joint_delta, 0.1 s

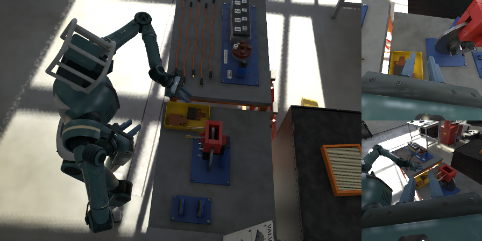R joints 45 69 35 131 -52 88 11, 250 -244 568, 56 76 -34, 82 -57 8, 30. L joints 89 52 -100 131 -149 63 78, 486 126 241, 75 -23 -62, -30 -95 0, 28. Torso joints 405. Base. Camera 346 -984 1742, 5 54 -84, 100 -2 5

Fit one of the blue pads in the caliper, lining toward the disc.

R500503496497501499500500 L500500500499501500499500 B500500500
